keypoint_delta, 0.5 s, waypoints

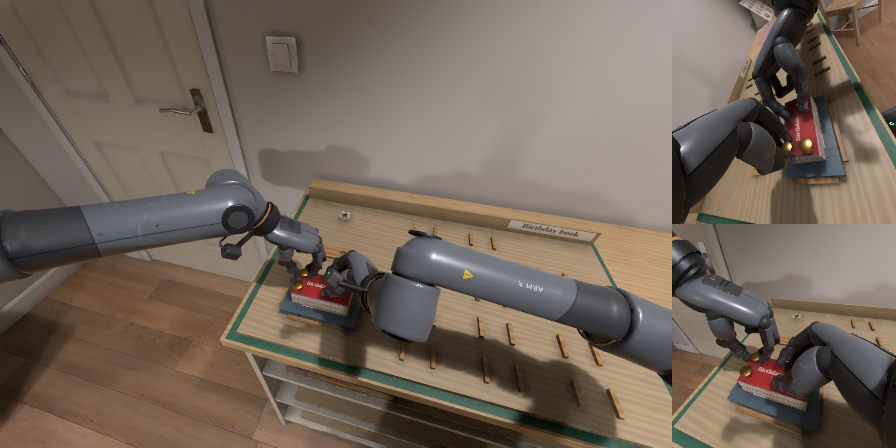R -12 465 325, -59 79 16, 26 0 96, 14, tips 17 32 124, 25 62 124, 6 62 125, -13 40 66. L -67 471 362, -1 100 0, -99 -1 -13, 11, tips 16 -32 124, 25 -61 125, 6 -58 124, -13 -41 62. Base. Camera 558, 0 68 73, 100 0 0

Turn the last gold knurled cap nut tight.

R499503501501500499501500499t500500500i500499500m500502501r500500500 L499500501516501513488500484t502479493i499512496m500508497r500500496 B500500500
